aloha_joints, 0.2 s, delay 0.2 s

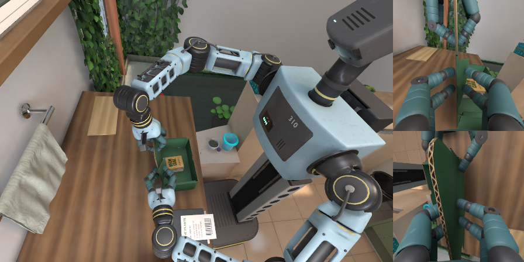R joints 94 18 -95 69 108 -97 57, 491 -71 187, -28 0 -96, 96 -8 -28, 0, tips 18 -9 127, 19 3 125, -19 6 126, -19 -6 127. L joints 37 35 -53 82 132 -58 7, 479 9 131, -4 -99 -17, -99 2 14, 15, tips 18 17 129, 19 -14 128, -19 -14 128, -19 14 129. Torso joints 728. Base. Camera 523 307 743, -27 -59 -76, -96 20 18
[0.643, 0.615, -0.919, 1.425, 2.296, -1.008, 0.130, 0.13, 0.018, 0.017, 0.129, 0.019, -0.014, 0.128, -0.019, -0.014, 0.128, -0.019, 0.014, 0.129, 1.634, 0.307, -1.664, 1.207, 1.876, -1.698, 0.988, 0.00, 0.018, -0.009, 0.127, 0.019, 0.003, 0.125, -0.019, 0.006, 0.126, -0.019, -0.006, 0.127, 0.728, 0.000, 0.000, 0.000]

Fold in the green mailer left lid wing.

[0.645, 0.607, -0.913, 1.402, 2.294, -1.019, 0.105, 0.00, 0.019, -0.006, 0.119, 0.019, 0.019, 0.108, -0.019, 0.019, 0.108, -0.019, -0.021, 0.108, 1.625, 0.302, -1.669, 1.200, 1.872, -1.688, 0.990, 0.00, 0.018, 0.013, 0.114, 0.019, -0.025, 0.102, -0.019, -0.026, 0.100, -0.019, 0.027, 0.100, 0.728, 0.000, 0.000, 0.000]
